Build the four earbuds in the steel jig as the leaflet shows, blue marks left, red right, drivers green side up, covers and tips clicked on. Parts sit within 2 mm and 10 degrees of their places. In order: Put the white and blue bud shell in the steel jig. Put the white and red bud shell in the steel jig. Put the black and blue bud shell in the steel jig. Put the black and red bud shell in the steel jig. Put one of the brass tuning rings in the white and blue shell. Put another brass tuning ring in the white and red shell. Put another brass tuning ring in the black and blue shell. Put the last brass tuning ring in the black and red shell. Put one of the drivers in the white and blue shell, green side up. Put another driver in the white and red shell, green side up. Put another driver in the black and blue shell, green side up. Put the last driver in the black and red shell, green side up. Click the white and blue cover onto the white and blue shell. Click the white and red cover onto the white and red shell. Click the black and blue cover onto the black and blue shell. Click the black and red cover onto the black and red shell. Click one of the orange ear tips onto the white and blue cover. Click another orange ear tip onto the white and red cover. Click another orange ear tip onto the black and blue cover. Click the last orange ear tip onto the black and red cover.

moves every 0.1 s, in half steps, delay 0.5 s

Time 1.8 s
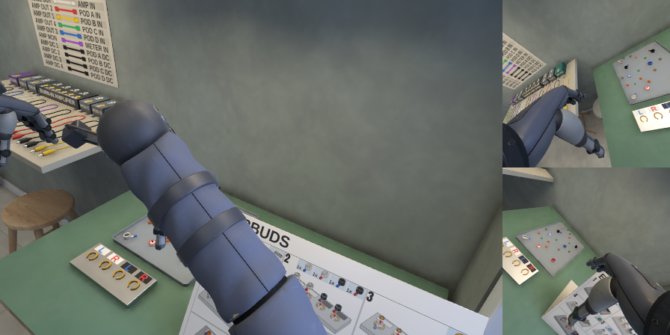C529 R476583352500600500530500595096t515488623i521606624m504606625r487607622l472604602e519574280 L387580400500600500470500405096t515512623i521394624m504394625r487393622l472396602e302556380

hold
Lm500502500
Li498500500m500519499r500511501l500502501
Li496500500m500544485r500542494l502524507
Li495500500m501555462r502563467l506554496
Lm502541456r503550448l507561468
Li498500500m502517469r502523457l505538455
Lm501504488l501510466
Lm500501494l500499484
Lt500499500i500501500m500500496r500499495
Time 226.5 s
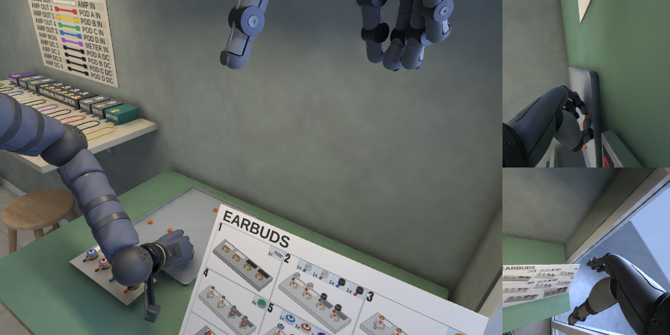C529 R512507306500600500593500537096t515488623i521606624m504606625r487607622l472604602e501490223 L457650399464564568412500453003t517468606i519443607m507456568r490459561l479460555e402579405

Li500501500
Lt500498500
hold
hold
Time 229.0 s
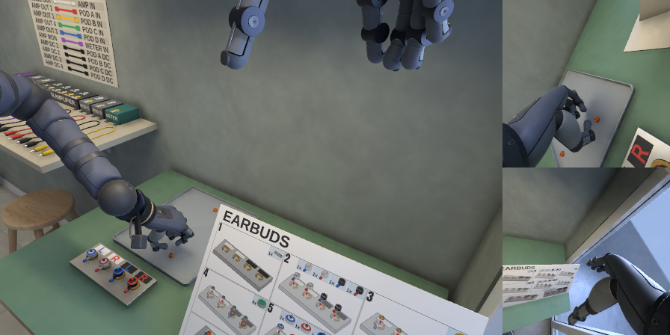C529 R513507306500600500593500537096t515488623i521606624m504606625r487607622l472604602e501490223 L458643399491598516412500453008t517470606i518437608m506457574r490460566l478461559e379558419

hold
hold
L497510499
L496522500t500497499i500503499m500500499r500500499l501500499
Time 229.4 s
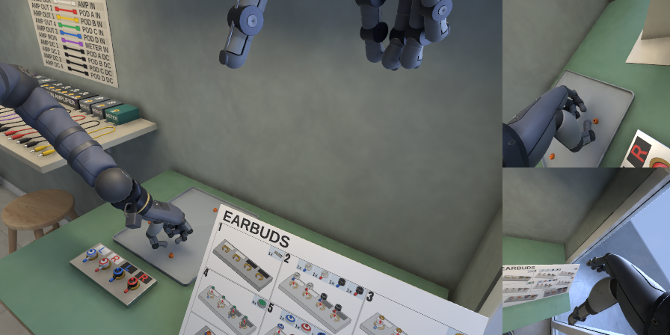C529 R512507306500600500593500537096t515488623i521606624m504606625r487607622l472604602e501490223 L458642399500600500412500453008t517470606i518437608m506457574r490460566l478461559e374553420

L496532502t500499500i500501500m500500501r500500501l501500500
L498534501t500498499i500502499m500500499r500500499
L501530497t500500501i500500501m500499501r500500501l500500501
L500522500
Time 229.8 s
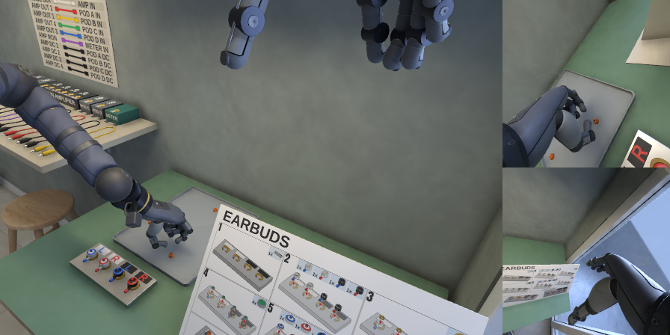C529 R512507306500600500593500537096t515488623i521606624m504606625r487607622l472604602e501490223 L458642399500600500412500453008t517470606i518437608m506457574r490460566l478461559e374553420

L500512500
L500504500
hold
Li500500499
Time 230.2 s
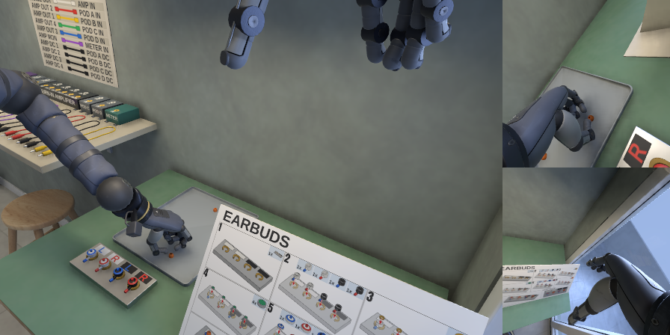C529 R512507306500600500593500537096t515488623i521606624m504606625r487607622l472604602e501490223 L457649399500600499412500453005t517467606i518438607m506457573r490460566l479461559e375557419

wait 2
Lt500495499i500505500
hold
Lt500496500
Li500505500
Lt500502499i500502499r500500499
Lm500500498r500500498l500500498
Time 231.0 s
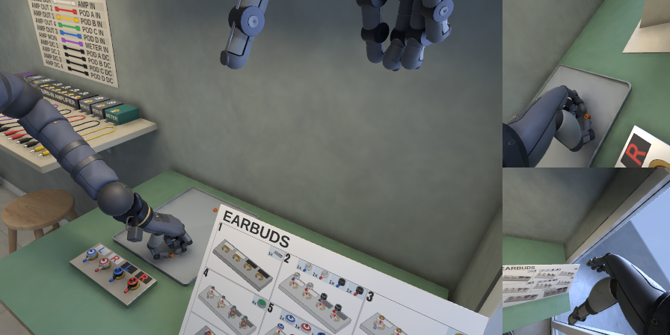C529 R512507306500600500593500537096t515488623i521606624m504606625r487607622l472604602e501490223 L457651399500600500412500453006t517468607i518438608m506456574r490460566l479461560e375558418

Lt501499498i501503498m500500497r500500497
Lm500500497r500500497l500500497
Lt500498500m500500497
L500500500r500499498l500499498
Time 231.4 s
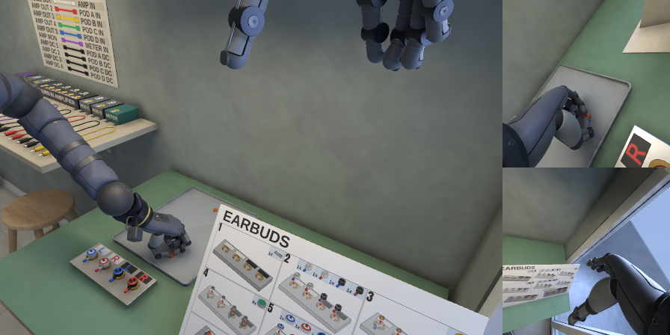C529 R512507306500600500593500537096t515488623i521606624m504606625r487607622l472604602e501490223 L457651399500600500412500453000t517464607i518442609m506456574r490460566l479461560e375558418

hold
hold
L500486500
L500470500500496500500
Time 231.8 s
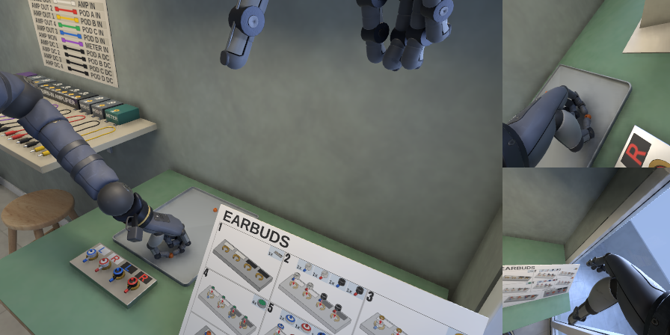C529 R512507306500600500593500537096t515488623i521606624m504606625r487607622l472604602e501490223 L457651399500600500412500453001t518465606i519444608m506456571r490460563l479461557e375558418

L496452500500484500500
L488442497500472500500
L467444495500458500500
L444454492500448500500e486482502
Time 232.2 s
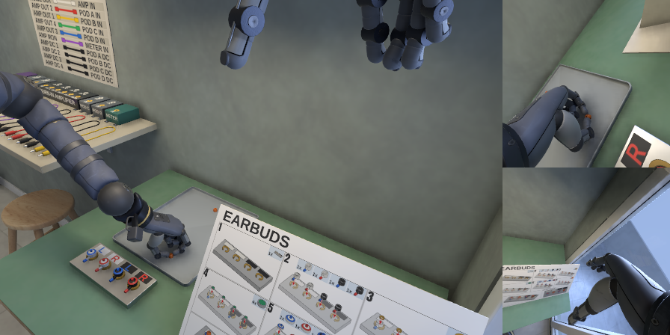C529 R512507306500600500593500537096t515488623i521606624m504606625r487607622l472604602e501490223 L457651399500600500412500453000t518465606i519444607m506456570r490459562l478460556e375558418

L432472491500444500500e489490500
L430490490501442502500
L430500490501442502500
L432502491500442500500
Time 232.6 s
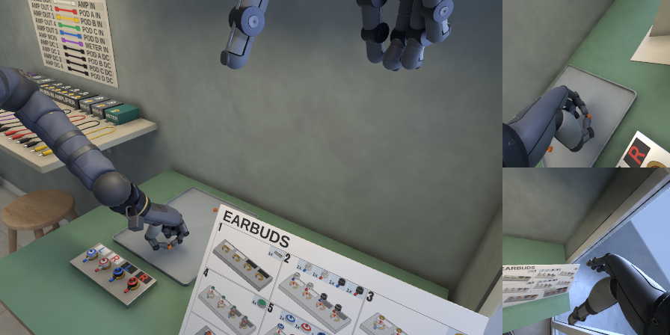C529 R512507306500600500593500537096t515488623i521606624m504606625r487607622l472604602e501490223 L455640398500600500420500440000t517465606i519444607m506456570r490459562l478460556e372553420

L432502491500442500500
L430502490499442503500
L426504487499442503500
L424504488501444502500
